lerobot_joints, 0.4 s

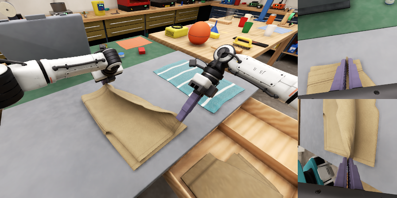R joints 79 28 -76 66 -63 96 -2, 473 -83 937, -42 47 -77, 52 -57 -63, 4. L joints 88 27 -97 67 49 -79 91, 699 303 919, 49 45 -75, 68 -73 0, 7. Torso joints 349. Base. Head 6 43. Camera 152 8 1323, 73 7 -68, 10 -100 0
{"right_j1.pos": 79.0, "right_j2.pos": 27.5, "right_j3.pos": -76.5, "right_j4.pos": 65.5, "right_j5.pos": -63.0, "right_j6.pos": 96.1, "right_j7.pos": -2.2, "right_grip.pos": 3, "left_j1.pos": 87.5, "left_j2.pos": 27.0, "left_j3.pos": -97.5, "left_j4.pos": 67.4, "left_j5.pos": 49.1, "left_j6.pos": -79.1, "left_j7.pos": 90.8, "left_grip.pos": 6, "t1.pos": 348.7, "forward.pos": 0.0, "left.pos": 0.0, "turn_left.pos": 0.0, "pan.pos": 5.6, "tilt.pos": 43.0}

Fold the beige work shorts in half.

{"right_j1.pos": 73.6, "right_j2.pos": 24.5, "right_j3.pos": -76.5, "right_j4.pos": 53.5, "right_j5.pos": -62.1, "right_j6.pos": 97.3, "right_j7.pos": -12.9, "right_grip.pos": 0, "left_j1.pos": 83.8, "left_j2.pos": 22.9, "left_j3.pos": -96.9, "left_j4.pos": 59.8, "left_j5.pos": 48.7, "left_j6.pos": -76.3, "left_j7.pos": 90.7, "left_grip.pos": 4, "t1.pos": 348.7, "forward.pos": 0.0, "left.pos": 0.0, "turn_left.pos": 0.0, "pan.pos": 5.7, "tilt.pos": 43.0}
